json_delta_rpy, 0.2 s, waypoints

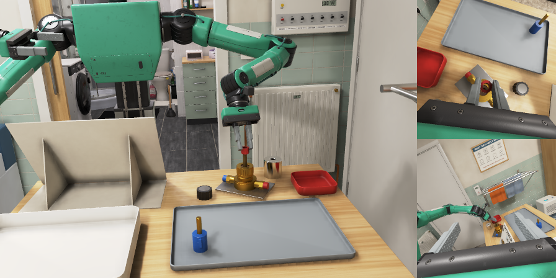R 558 -124 473, 13 99 -7, 96 -14 -23, 110. L 588 405 147, 57 5 -82, 9 -100 0, 22. Base. Camera 1676 222 551, -94 6 -32, 8 100 -4

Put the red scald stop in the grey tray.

{"right": {"position": {"x": 0.6, "y": 0.2, "z": -0.3}}, "left": {"position": {"x": 35.8, "y": -1.5, "z": -10.1}, "rotation": {"roll": -0.2, "pitch": 0.1, "yaw": 0.4}, "grip": 0.00}}
